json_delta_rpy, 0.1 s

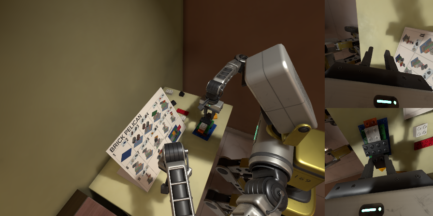R 333 -140 96, 1 0 -100, 99 -12 1, 30. L 331 280 171, 0 0 -100, 99 -10 0, 33. Base. Camera 206 495 851, 38 -56 -73, -87 -49 -8

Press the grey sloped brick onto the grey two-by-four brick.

{"right": {"rotation": {"roll": 0.1, "pitch": -0.2, "yaw": 0.0}, "grip": 0.41}}
